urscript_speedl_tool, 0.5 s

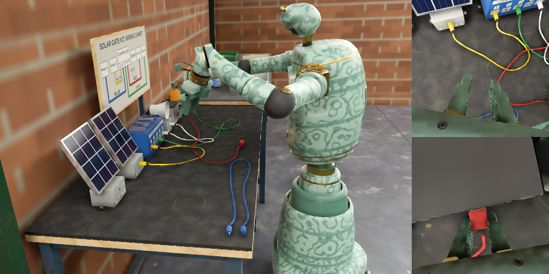R -152 583 1844, -33 94 6, 17 0 99, 22. L -73 383 1251, -32 92 24, 61 0 79, 28. Base. Camera 1465, -1 36 93, 100 4 0

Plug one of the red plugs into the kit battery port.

speedl(in_tool([0.014, 0.001, 0.005, 0.00, 0.00, 0.00]), a=5) # right
rq_move(255) # right
speedl(in_tool([0.000, 0.000, -0.001, 0.00, 0.00, 0.00]), a=5) # left
rq_move(190) # left
set_base([-0.001, 0.000, -0.002])
